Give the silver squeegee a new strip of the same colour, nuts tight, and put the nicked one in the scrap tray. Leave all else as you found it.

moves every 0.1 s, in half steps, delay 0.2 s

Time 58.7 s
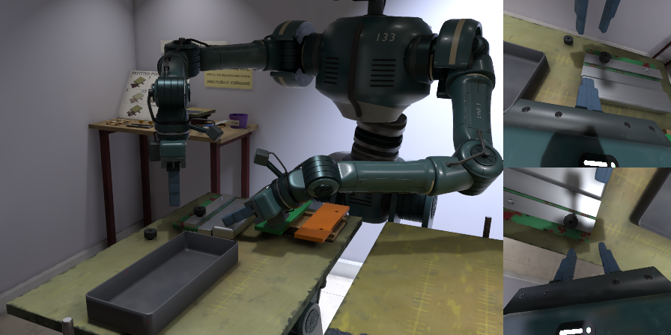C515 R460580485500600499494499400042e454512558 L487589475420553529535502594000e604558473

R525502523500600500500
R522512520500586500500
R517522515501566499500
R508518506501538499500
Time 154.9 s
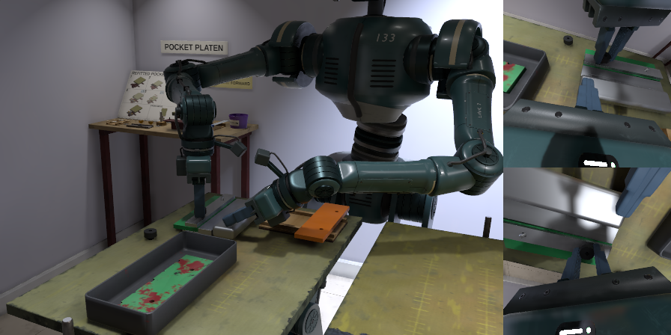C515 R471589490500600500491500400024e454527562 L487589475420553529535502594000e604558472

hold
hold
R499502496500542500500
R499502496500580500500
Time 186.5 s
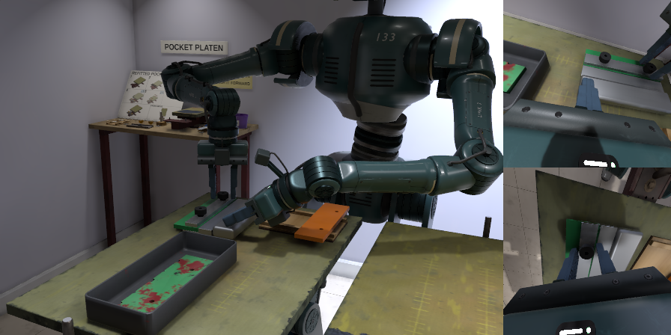C515 R482589515500600500598500521034e449528582 L487589475420553529535502594000e604558472

R497504500500382500500
R497504497500382500500e497486497
R497502497500382500500
R497502497500384500500
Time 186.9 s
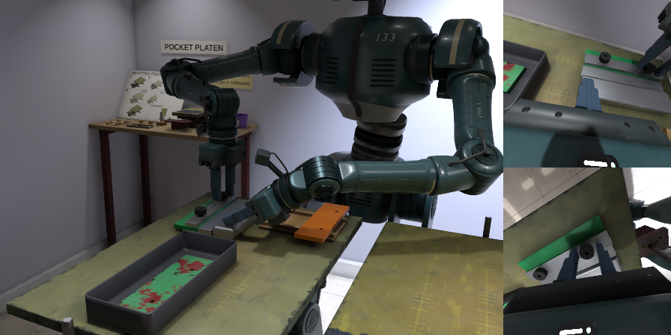C515 R482589515500600500544500590034e448526581 L487589475420553529535502594000e604558472

R497504497500384500500
R497504497500382500500
R497502497500382500500e499486496
R497502497501382499500
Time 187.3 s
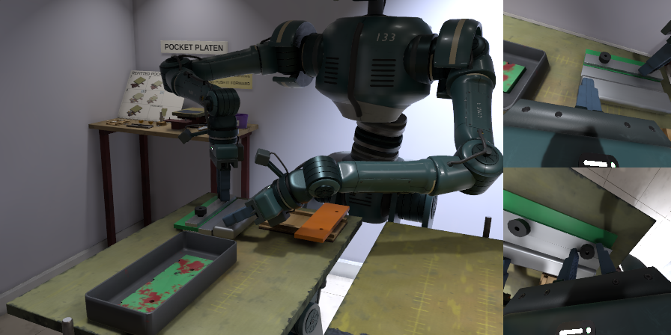C515 R482589515500600500457500590034e448525581 L487589475420553529535502594000e604558472

R497502497501384499500
R497504497500384500500
R497504497500384500500
R497502497500390500500
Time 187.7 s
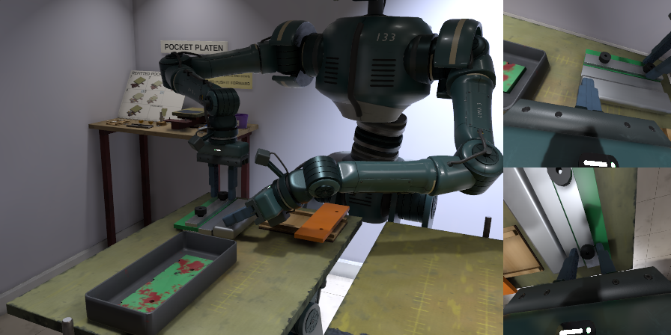C515 R482589515500600500403500523034e448522580 L487589475420553529535502594000e604558472

R497502497501432499500e499492499
R497504497501476499500
hold
hold
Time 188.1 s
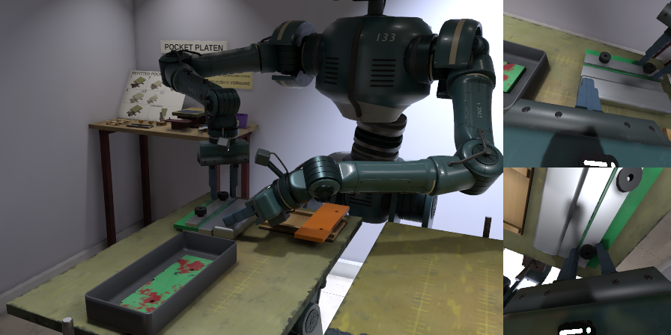C515 R482589515500600500404500471034e448521580 L487589475420552529535502594000e604558472

R497502497500548500466
R497502497500594500500
R497502497500608500500e500504503
R499504499501610499500
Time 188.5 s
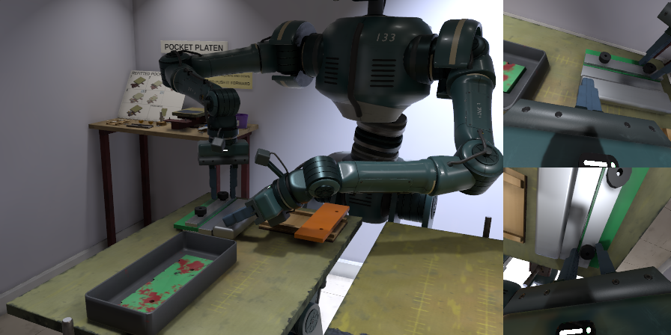C515 R481589515500600500400500505024e448522580 L487589475420553529535502594000e604558472

R500504497501610499500
R500504497500610500500
R500504497500610500500e500502500
R500502494500610500500
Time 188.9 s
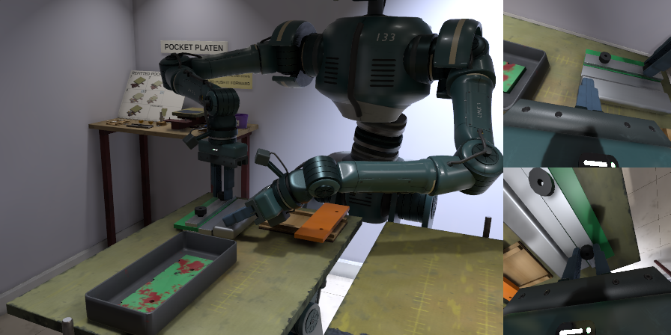C515 R481589515500600500437500578023e448524581 L487589475420553529535502594000e604558472

R500502494500610500500
R500502494500608500500
R500502494500608500500
R500502494500608500500
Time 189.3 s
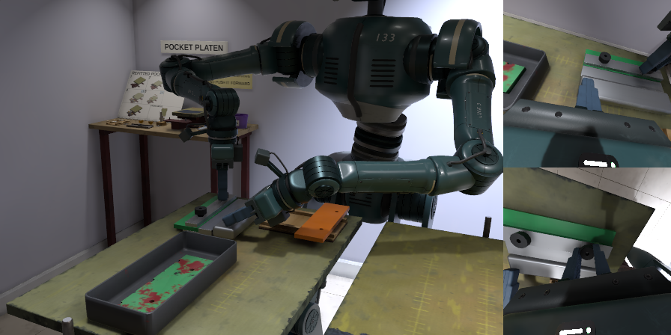C515 R481589516500600500516500599023e448525581 L487589476420553529535502594000e604558472

R500502494500610500500e501506499
R499502493500610500500
R499502493500610500500
R499502493500610500500
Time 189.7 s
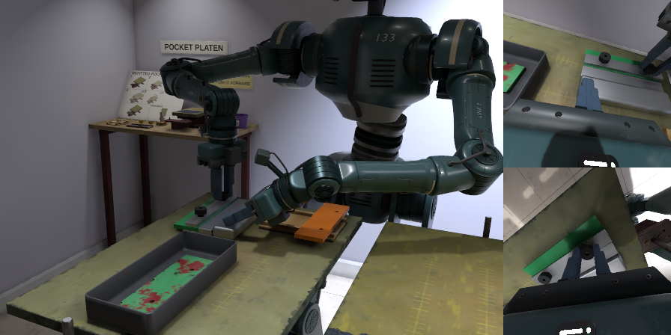C515 R481589516500600500584500554023e448527582 L487589476420553529535502594000e604558472

R499502493500608500500
R499502493500610500500e501504499
R497502491500612500500
R497502491500612500500
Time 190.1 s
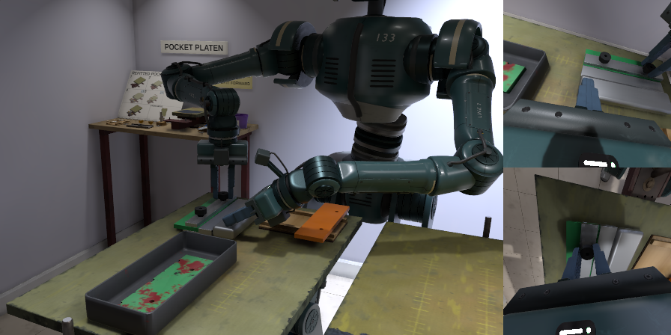C515 R482589516500600500597500475023e449529582 L487589475420553529535502594000e604558472

R497502491500614500500
R496502493500616500500
R497502497500614500500e500506506
R499502496500604500500
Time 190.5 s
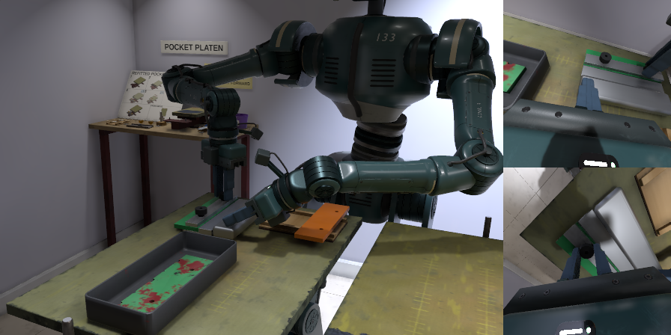C515 R482589515500600500546500411026e450532582 L487589475420553529535502594000e604558472

R499502496500566500500
hold
hold
hold
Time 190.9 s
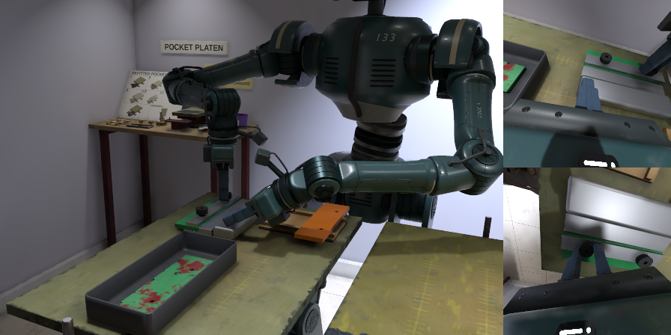C515 R482589516500600500500500400024e450533582 L487589475420553529535502594000e604558472

R494502494500504500521
hold
hold
hold
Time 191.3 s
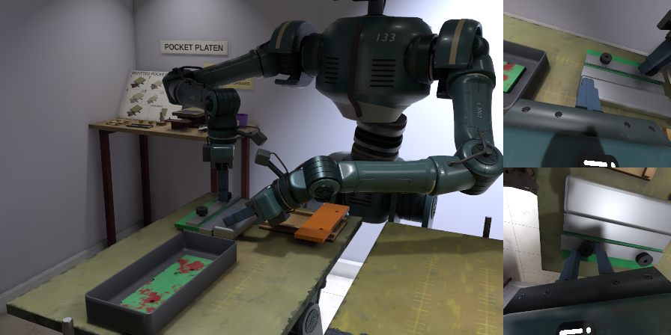C515 R482589515500600500498500400038e450533582 L487589475420553529535502594000e604558472

hold
hold
R497488497 L510536502
R494462500500502500500 L510508502
R483440508500506500500 L511474495
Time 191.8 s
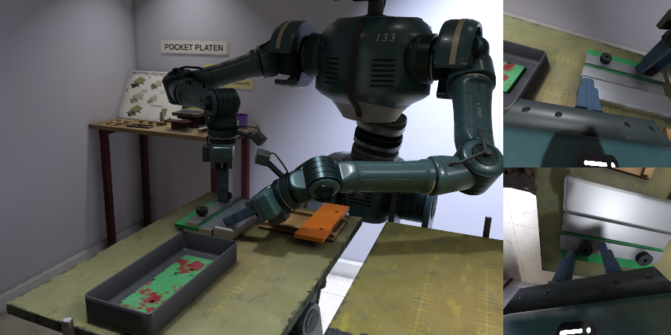C515 R482588515500600500498500400045e450533582 L487589476421553529535502594000e605558472

R463430522500514500500 L516438485500496494500
R454434530500518500500 L532426467500490497500
R457444527500516500500 L555450448499484499500
R470464518501510499500 L568468432500480500500
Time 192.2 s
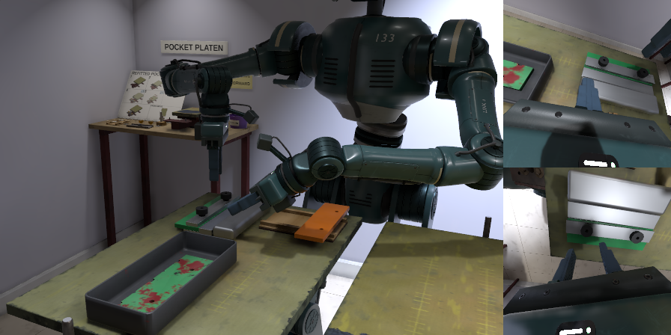C515 R475573519500600500489500401045e447526588 L492578472422557526532500595000e609552467

R487486507 L571474427500480500500
R497500503501502501500 L568472430500480500500
R500502500 L567472431500480500500
R500502500500500500500 L564476437500482500500
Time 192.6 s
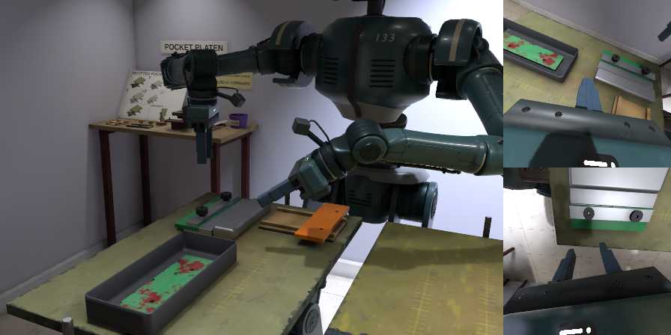C515 R471568521500600500484500401045e447524591 L507571456419557513517501599000e625548463

L554480446501486499500
L536486463500490500500
L515494483
L503500497
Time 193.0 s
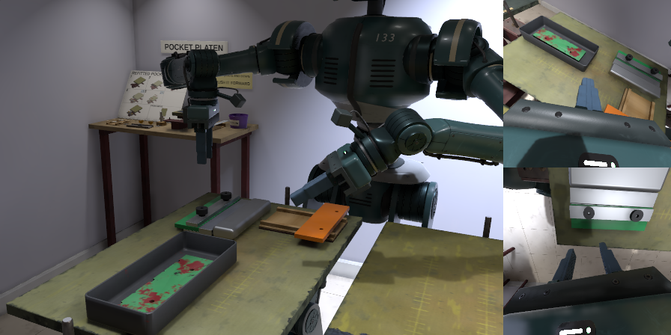C515 R471569521500600500484500401045e447524591 L519566445418557504505500600000e635544463

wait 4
R501500501
R503498503
hold
hold
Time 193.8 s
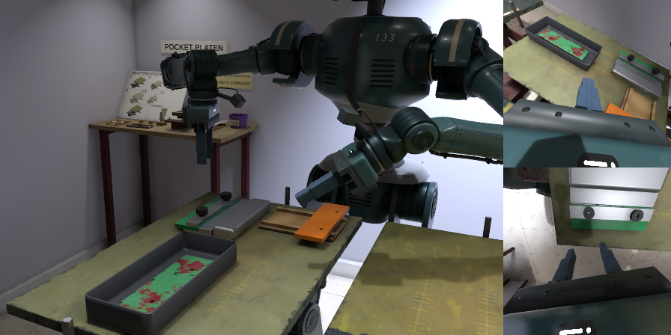C515 R471569522500600500484500401045e447524592 L519566444418557504505501600000e636544463

hold
hold
hold
hold
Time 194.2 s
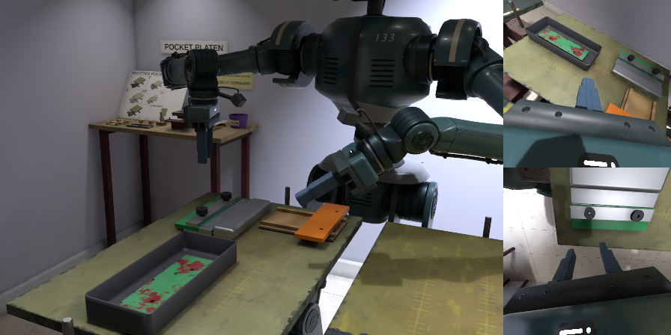C515 R471568522500600500484500401045e447524592 L519566444418557504505501600000e636544463

hold
hold
hold
hold
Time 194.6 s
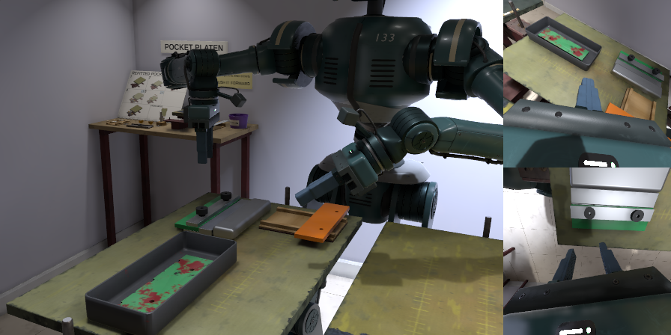C515 R471568522500600500484500401045e447524592 L519566444418557504505501600000e636544463

done
